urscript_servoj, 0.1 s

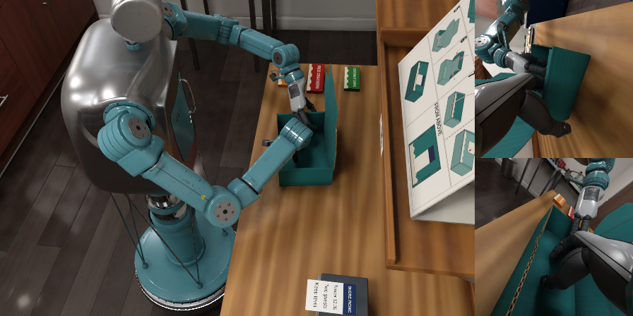R joints 43 12 -41 91 53 -79 -31, 469 -3 883, 0 0 -100, 23 97 0, 42, tips 15 18 125, 21 75 125, 4 76 126. L joints 48 41 -54 101 72 -49 -69, 522 118 904, 56 -9 -83, 15 99 -1, 66, tips 15 -6 124, 22 -87 125, 4 -87 125. Torso joints 330. Base. Camera 420 -953 1977, -10 65 -76, 99 4 -10
servoj([0.7469, 0.2040, -0.7191, 1.5852, 0.9225, -1.3784, -0.5493]) # right
rq_move(143) # right
set_thumb([0.015, 0.018, 0.125]) # right
set_index([0.021, 0.075, 0.125]) # right
set_middle([0.004, 0.076, 0.126]) # right
servoj([0.8335, 0.7215, -0.9344, 1.7651, 1.2546, -0.8584, -1.2070]) # left
rq_move(80) # left
set_thumb([0.015, -0.006, 0.124]) # left
set_index([0.022, -0.087, 0.125]) # left
set_middle([0.004, -0.087, 0.125]) # left
set_torso([0.330])
set_base([0.000, 0.000, 0.0000])

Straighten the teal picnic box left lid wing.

servoj([0.8673, 0.7609, -0.9059, 1.9259, 1.1597, -0.9612, -0.9309]) # left
rq_move(81) # left
set_thumb([0.015, -0.007, 0.124]) # left
set_index([0.022, -0.088, 0.125]) # left
